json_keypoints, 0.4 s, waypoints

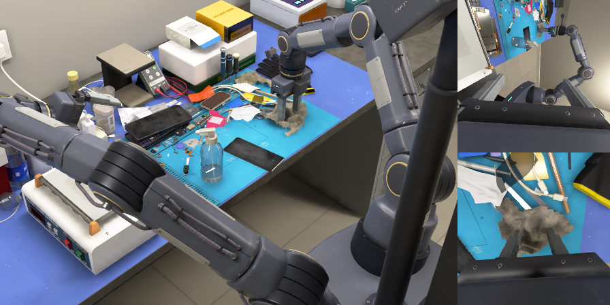R 559 -393 787, 0 0 -100, -3 -100 0, 50. L 549 214 1059, -17 -85 -50, -10 -49 86, 110. Camera -345 761 1847, 54 -55 -64, -71 -71 1
{"right": {"points": [559.5, -392.8, 906.8, 560.4, -357.7, 786.8, 557.9, -427.6, 786.7]}, "left": {"points": [569.3, 315.4, 1119.0, 541.8, 181.8, 1114.9, 555.3, 245.6, 1002.7]}}

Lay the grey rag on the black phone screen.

{"right": {"points": [559.4, -393.1, 907.5, 560.4, -361.6, 787.5, 558.2, -424.3, 787.4]}, "left": {"points": [570.5, 315.8, 1118.3, 542.0, 182.5, 1114.4, 555.2, 246.0, 1002.1]}}
